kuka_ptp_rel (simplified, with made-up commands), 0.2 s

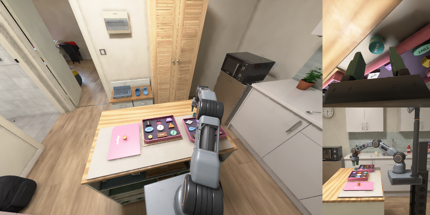R joints 29 55 58 0 67 7, 583 -293 975, -1 0 -100, -58 -81 1, 53. Torso joints 546. Base. Camera 22 146 1581, 73 -18 -66, -24 -97 0

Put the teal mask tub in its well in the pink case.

PTP_REL {A1 -0.02, A2 0.02, A3 0.24, A4 -0.05, A5 -0.25, A6 -3.11}
